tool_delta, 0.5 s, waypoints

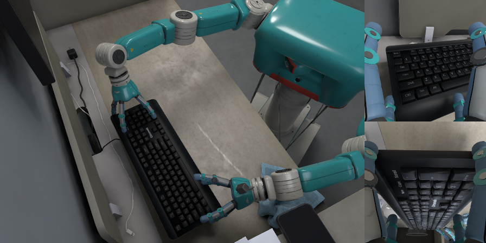R -162 797 512, 20 91 -36, 93 -29 -22, 126, tips 0 -77 121, 76 0 122, 0 72 123, -72 0 123. L 58 762 223, -96 27 -9, -27 -80 54, 126, tips 0 73 123, 73 0 123, 0 -78 121, -73 0 123. Camera 1642, 0 85 52, 100 0 0

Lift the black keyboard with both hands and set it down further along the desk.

R502504498497498497494t500527507i477500507 L481522508493498497495t500500500m500548508
